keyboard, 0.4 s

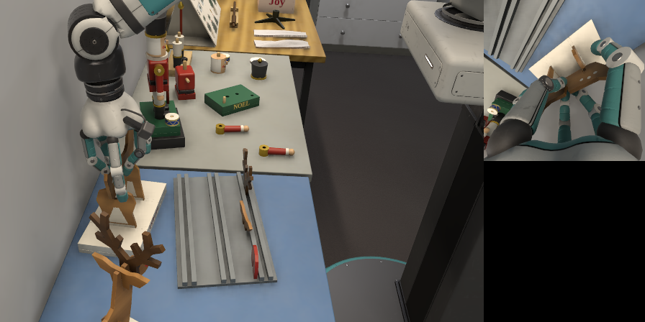R -183 516 705, 9 100 1, -99 9 11, 5, tips 0 -5 146, 70 -23 147, 6 11 144, -7 11 144, -70 -23 147. Base. Camera 637, 3 57 82, 100 -6 0

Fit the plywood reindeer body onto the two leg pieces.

> f8 x5
